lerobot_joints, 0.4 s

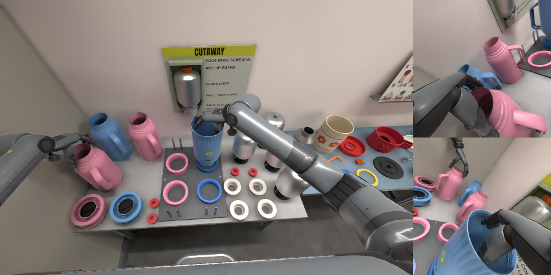R joints 31 33 -39 97 55 -55 -15, 593 -36 304, 7 11 -99, 52 85 13, 90, tips 18 0 126, 29 105 124, 6 108 125, -18 104 122. L joints -2 60 -8 94 66 -48 -11, 534 476 266, 0 0 -100, -97 26 0, 95, tips 17 9 123, 29 -102 125, 6 -102 124, -18 -102 121. Torso joints 802. Base. Camera 125 -4 870, 61 -3 -79, -5 -100 0
{"right_j1.pos": 30.8, "right_j2.pos": 32.7, "right_j3.pos": -39.4, "right_j4.pos": 97.3, "right_j5.pos": 55.5, "right_j6.pos": -55.1, "right_j7.pos": -14.6, "right_grip.pos": 93, "right_thumb_x.pos": 18.3, "right_thumb_y.pos": 0.4, "right_thumb_z.pos": 125.5, "right_index_x.pos": 28.9, "right_index_y.pos": 104.9, "right_index_z.pos": 123.9, "right_middle_x.pos": 5.6, "right_middle_y.pos": 107.8, "right_middle_z.pos": 124.7, "right_ring_x.pos": -17.7, "right_ring_y.pos": 104.0, "right_ring_z.pos": 122.1, "left_j1.pos": -1.6, "left_j2.pos": 60.3, "left_j3.pos": -7.6, "left_j4.pos": 94.0, "left_j5.pos": 66.1, "left_j6.pos": -47.6, "left_j7.pos": -11.0, "left_grip.pos": 99, "left_thumb_x.pos": 16.6, "left_thumb_y.pos": 9.0, "left_thumb_z.pos": 123.1, "left_index_x.pos": 28.7, "left_index_y.pos": -102.3, "left_index_z.pos": 124.5, "left_middle_x.pos": 5.6, "left_middle_y.pos": -102.3, "left_middle_z.pos": 124.5, "left_ring_x.pos": -17.5, "left_ring_y.pos": -102.0, "left_ring_z.pos": 121.0, "t1.pos": 802.3, "forward.pos": 0.0, "left.pos": 0.0, "turn_left.pos": 0.0}

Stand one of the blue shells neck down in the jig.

{"right_j1.pos": 30.0, "right_j2.pos": 31.7, "right_j3.pos": -41.2, "right_j4.pos": 94.8, "right_j5.pos": 53.4, "right_j6.pos": -52.9, "right_j7.pos": -15.8, "right_grip.pos": 100, "right_thumb_x.pos": 27.2, "right_thumb_y.pos": -44.4, "right_thumb_z.pos": 103.0, "right_index_x.pos": 29.3, "right_index_y.pos": 106.8, "right_index_z.pos": 123.3, "right_middle_x.pos": 5.6, "right_middle_y.pos": 123.3, "right_middle_z.pos": 119.3, "right_ring_x.pos": -21.2, "right_ring_y.pos": 137.9, "right_ring_z.pos": 103.4, "left_j1.pos": -1.6, "left_j2.pos": 60.3, "left_j3.pos": -7.6, "left_j4.pos": 94.0, "left_j5.pos": 66.1, "left_j6.pos": -47.6, "left_j7.pos": -11.1, "left_grip.pos": 99, "left_thumb_x.pos": 16.7, "left_thumb_y.pos": 9.2, "left_thumb_z.pos": 123.5, "left_index_x.pos": 29.1, "left_index_y.pos": -103.0, "left_index_z.pos": 124.5, "left_middle_x.pos": 5.6, "left_middle_y.pos": -102.1, "left_middle_z.pos": 124.5, "left_ring_x.pos": -18.0, "left_ring_y.pos": -102.0, "left_ring_z.pos": 120.9, "t1.pos": 802.3, "forward.pos": 0.0, "left.pos": 0.0, "turn_left.pos": 0.0}
